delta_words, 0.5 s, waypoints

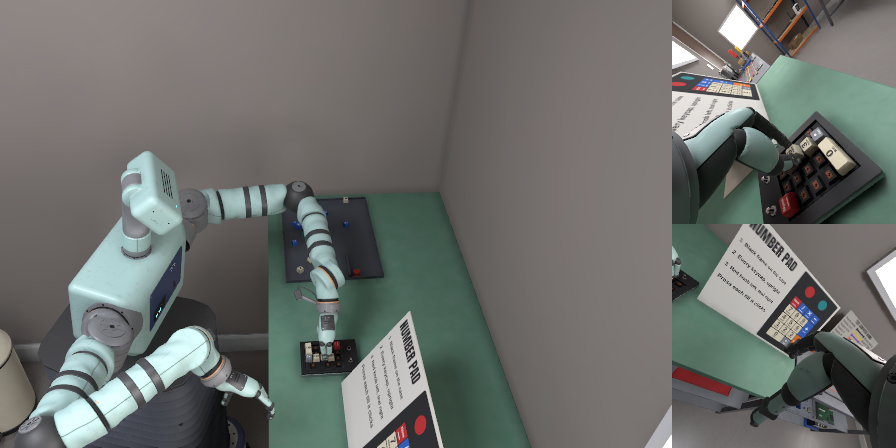R -150 1107 750, 0 100 0, 98 0 -21, 81, tips 13 -10 103, 18 89 104, 3 90 105. L 7 1287 1033, 0 100 -6, -9 6 99, 3, tips 14 -27 104, 14 -48 106, 5 -37 54. Camera 1331, 2 63 77, 100 -3 0

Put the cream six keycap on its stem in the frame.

R away 1 tipaway 0t500500500 L left 1 down 16 away 1 close 3t504466481i508535478m500499499
